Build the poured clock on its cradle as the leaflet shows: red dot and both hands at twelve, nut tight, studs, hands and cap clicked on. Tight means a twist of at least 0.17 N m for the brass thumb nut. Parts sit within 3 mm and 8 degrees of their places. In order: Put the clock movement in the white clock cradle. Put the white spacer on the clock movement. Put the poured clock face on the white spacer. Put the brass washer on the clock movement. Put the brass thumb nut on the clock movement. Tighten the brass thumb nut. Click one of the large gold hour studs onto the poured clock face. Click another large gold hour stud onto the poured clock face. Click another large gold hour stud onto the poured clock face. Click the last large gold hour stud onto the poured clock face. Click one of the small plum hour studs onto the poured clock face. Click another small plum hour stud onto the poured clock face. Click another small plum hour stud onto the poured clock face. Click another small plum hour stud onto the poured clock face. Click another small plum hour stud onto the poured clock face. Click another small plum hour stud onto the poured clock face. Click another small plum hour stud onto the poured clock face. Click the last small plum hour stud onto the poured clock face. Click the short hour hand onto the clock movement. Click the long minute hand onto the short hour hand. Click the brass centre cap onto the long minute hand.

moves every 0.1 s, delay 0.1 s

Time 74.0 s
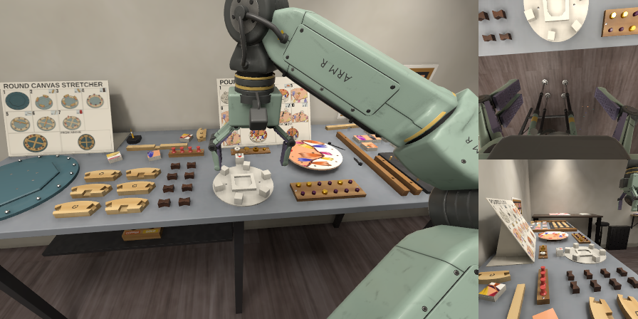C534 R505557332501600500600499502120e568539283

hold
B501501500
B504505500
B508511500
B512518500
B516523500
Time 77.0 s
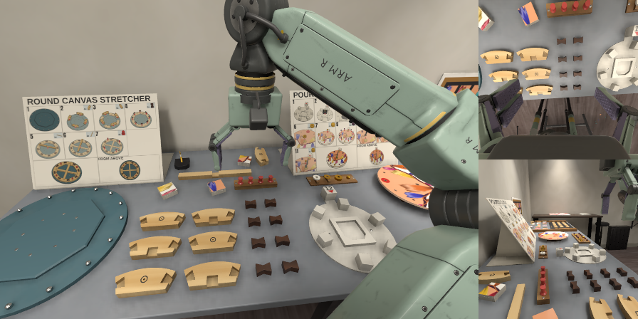C534 R505557332501600500600499502120e568539283

hold
R500500500500522500460
R500500500500545500460e498484484
R500499500500555500460e497485486
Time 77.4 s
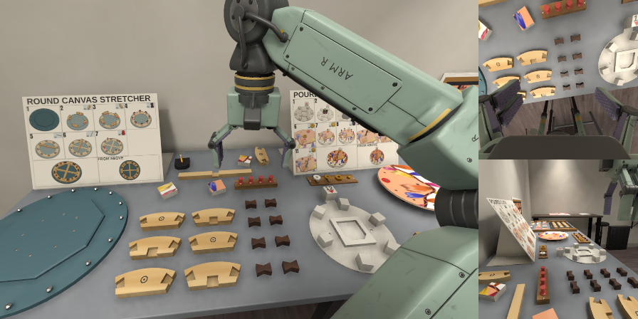C534 R505558332501600500596499472117e567536280

R500500500500557500460e499494494
R500500500500556500460e500499498
R500500500500556500500e500501500
R500500500500557500500e501502501
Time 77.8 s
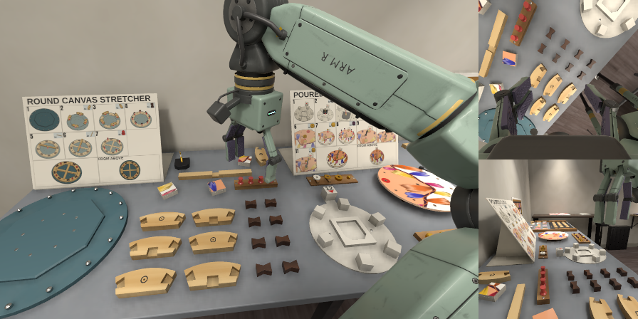C534 R505557332501600500545499411084e567534278

R500500500500556500500e501503503
R500500500500556500500e501501501
R500500500500557500500e501502501
R500500500500555500500e500499498
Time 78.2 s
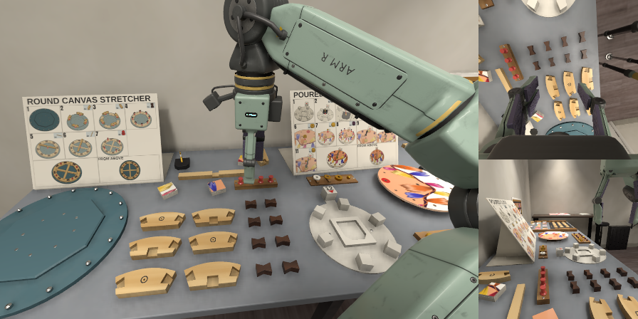C534 R505557332501600500476500403070e567534279

R500500500500556500500e500500499
R500500500500557500500e500499498
R500500500500556500500e500500500
R500500500500556500500e501501501
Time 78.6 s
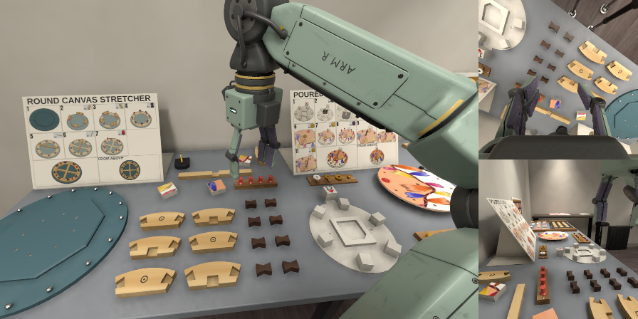C534 R505557332500600500413500451070e567534278

R498501502500553500500e501505506
R492504511500539500500e495501512
R485508523500525500500e487496517
R479510532500517500500e481492523
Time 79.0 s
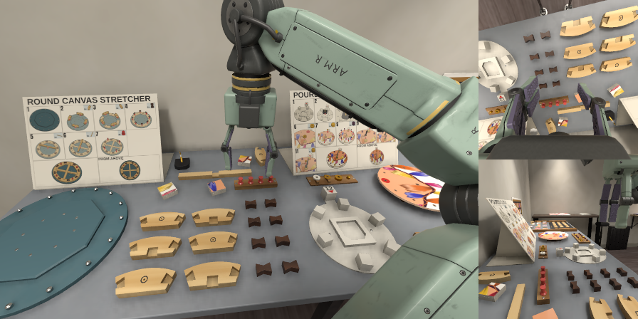C534 R503559335500600500401500514070e566535281

R475512537500517500500e479502534
R473513540501519500500e476503536
R472515541501520500500e473502534
R472513541501519500500e473507535
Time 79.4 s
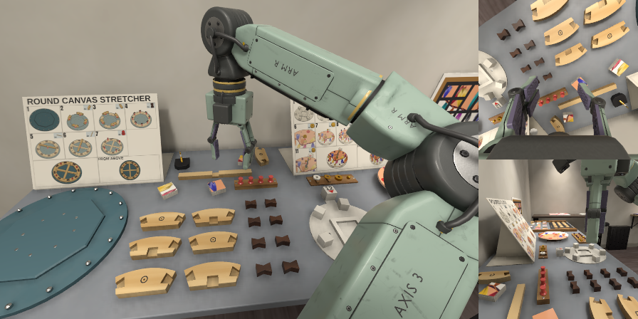C534 R491564353501600499410501543070e555534297

R472513539501519500500e472510535
R473515540501519500500
R473514540501519500500
R473514540501519500500
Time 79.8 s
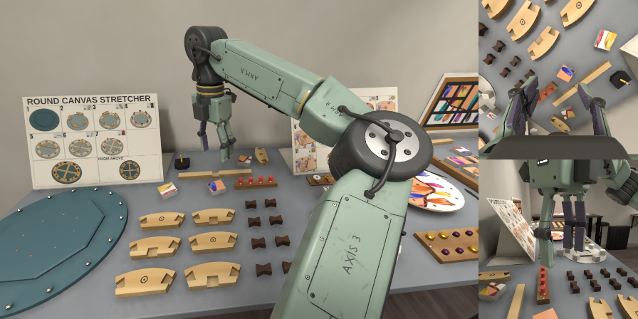C534 R480570369501600499424501565070e542537310

R472515541501520501500
R472518541501520501500
R472521542501520501500
R472525542501519501500
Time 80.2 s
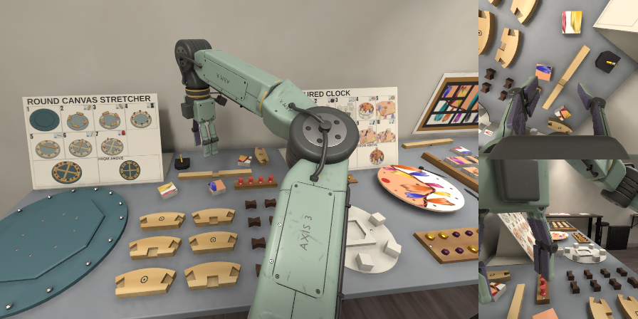C534 R469577386500600498446501584070e525540321

R473527540501519502500
R472530540500519503500
R474531539500519502500
R478527533501516502500
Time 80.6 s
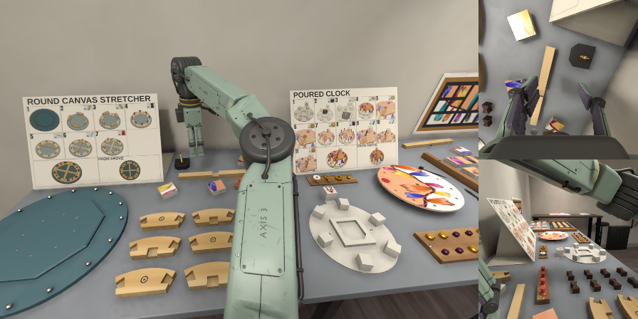C534 R458589402496600497471501596070e506549329

R484520524501511501500
R491510513501506501500
R496505506
hold
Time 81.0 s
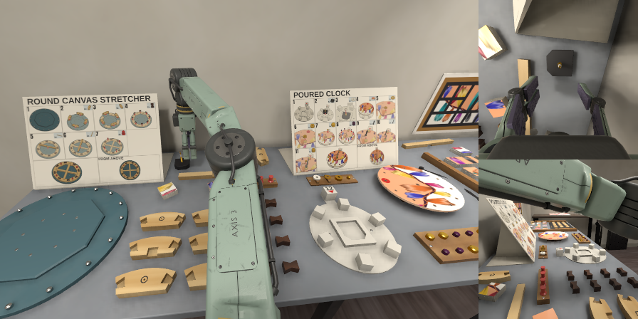C534 R453594409495600498482501598070e496554331

hold
hold
hold
hold
R490507498
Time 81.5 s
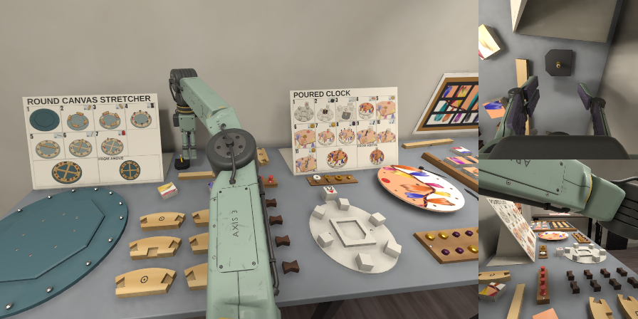C534 R454594409495600499482500598070e496554331

R481515497500501500500
R480519496
R487517498
R493515499
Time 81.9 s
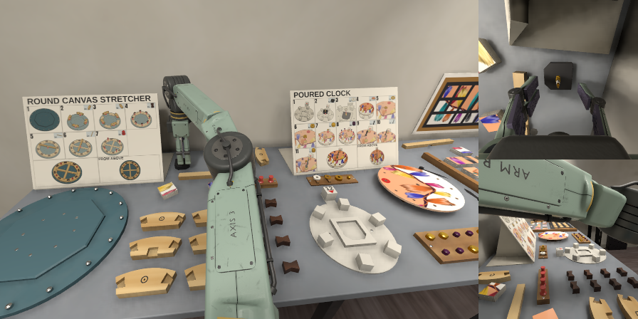C534 R447601408495600499483500598070e495556332

R496514500
R499509500
hold
hold
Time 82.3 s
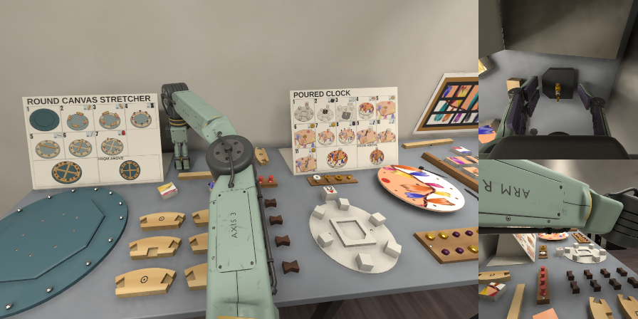C534 R446605408495600499483500598070e496558332

R500500500500500500460
R500501500500500500460
R500500500500500500460
R500500500500500500460
R500500500500500500460
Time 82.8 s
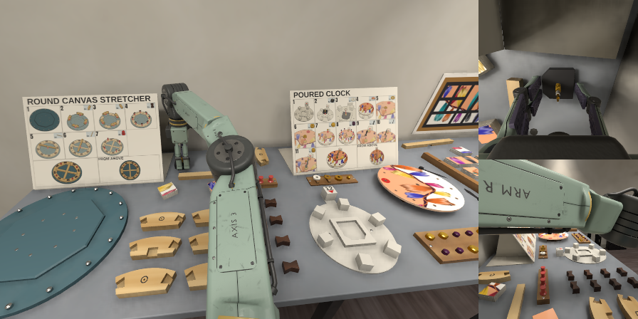C534 R446605408495600499483500598056e496558332

R500500500500500500490
R500500500500500500490
R500500500500500500490
hold
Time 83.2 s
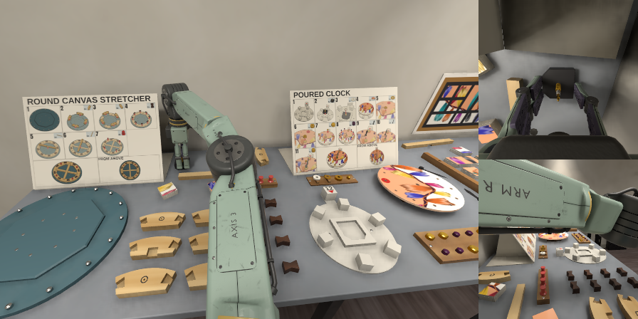C534 R446605408495600499483500598055e496558332

hold
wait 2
R502487500
R507474499
R518466493
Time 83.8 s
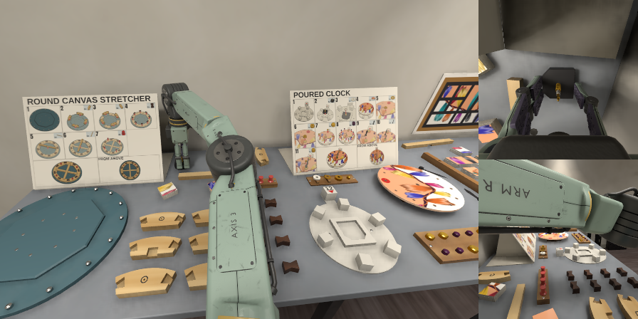C534 R446602408495600499483500598055e495556331

R530470487
R541481479500501500500
R547493473
R549499470499501500500
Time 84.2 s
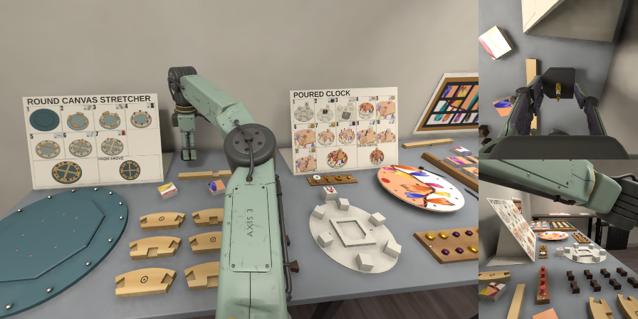C534 R459592401495600500483499599055e516548327

R549500470
R549500469499501500500
R549500470
R548500471e548505474
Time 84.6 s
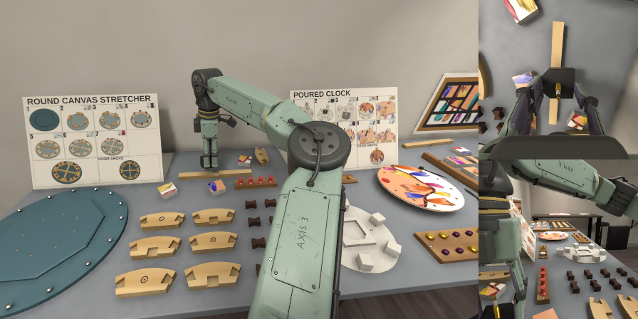C534 R480592389495600501485499599055e540544316

R548500471499501500500e546513475
R550500470
R550500470499501500500
R550500470
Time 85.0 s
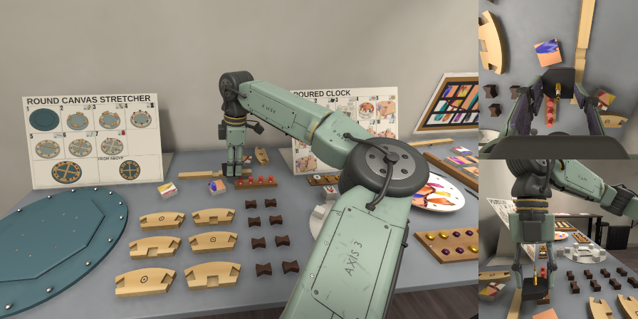C534 R500591376495600500486499599055e558547303

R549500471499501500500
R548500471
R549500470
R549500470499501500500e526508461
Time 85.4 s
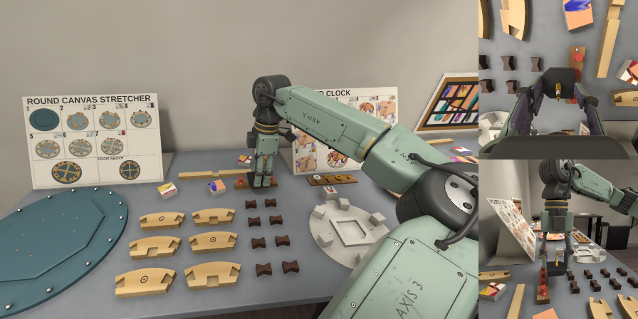C534 R520591364495600500487499599055e571548286

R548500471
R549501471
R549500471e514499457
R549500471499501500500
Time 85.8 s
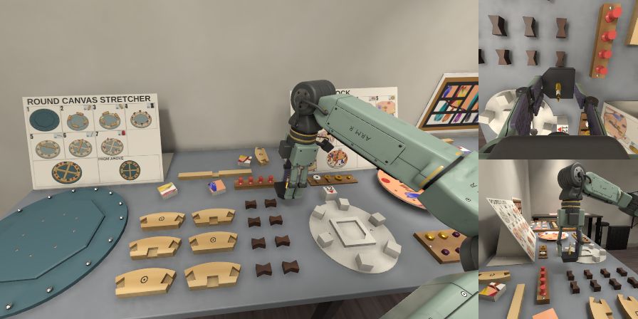C534 R537592354495600500488499599055e578551274

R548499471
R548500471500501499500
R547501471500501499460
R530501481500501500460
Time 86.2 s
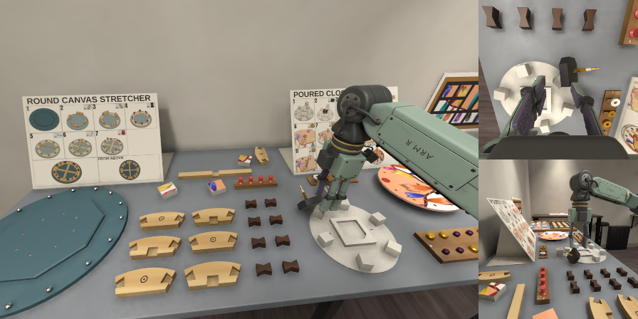C534 R560591340495600500489499599046e583552252

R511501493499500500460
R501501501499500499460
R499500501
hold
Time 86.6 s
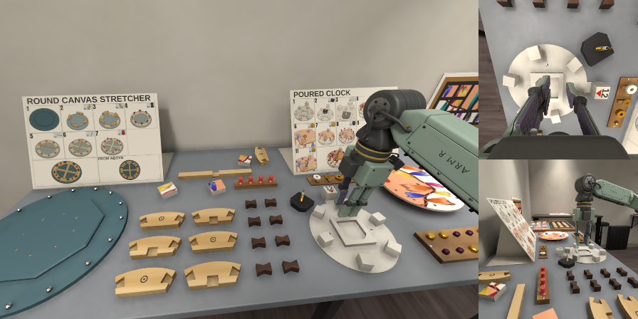C534 R565592337495600499490500599020e584553251

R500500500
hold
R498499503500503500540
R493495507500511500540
